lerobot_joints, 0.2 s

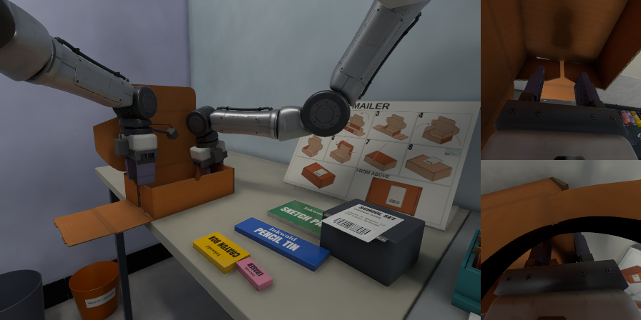R joints 20 -8 -23 69 -10 -94 23, 494 -71 37, 1 -20 -98, 2 -98 20, 38. L joints 52 30 -86 85 58 -74 -31, 491 149 83, -1 1 -100, -100 0 1, 53. Torso joints 496. Base. Camera -85 368 260, 70 -67 -23, -69 -72 1
{"right_j1.pos": 19.9, "right_j2.pos": -7.8, "right_j3.pos": -23.1, "right_j4.pos": 68.9, "right_j5.pos": -9.9, "right_j6.pos": -94.3, "right_j7.pos": 22.6, "right_grip.pos": 41, "left_j1.pos": 52.0, "left_j2.pos": 30.0, "left_j3.pos": -86.0, "left_j4.pos": 85.2, "left_j5.pos": 57.9, "left_j6.pos": -73.6, "left_j7.pos": -30.9, "left_grip.pos": 57, "t1.pos": 495.9, "forward.pos": 0.0, "left.pos": 0.0, "turn_left.pos": 0.0}

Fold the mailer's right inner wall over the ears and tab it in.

{"right_j1.pos": 19.2, "right_j2.pos": -6.8, "right_j3.pos": -23.3, "right_j4.pos": 70.6, "right_j5.pos": -10.4, "right_j6.pos": -95.9, "right_j7.pos": 22.1, "right_grip.pos": 30, "left_j1.pos": 51.2, "left_j2.pos": 29.8, "left_j3.pos": -86.2, "left_j4.pos": 84.4, "left_j5.pos": 58.2, "left_j6.pos": -73.0, "left_j7.pos": -31.3, "left_grip.pos": 57, "t1.pos": 495.1, "forward.pos": -0.1, "left.pos": 0.0, "turn_left.pos": 0.0}
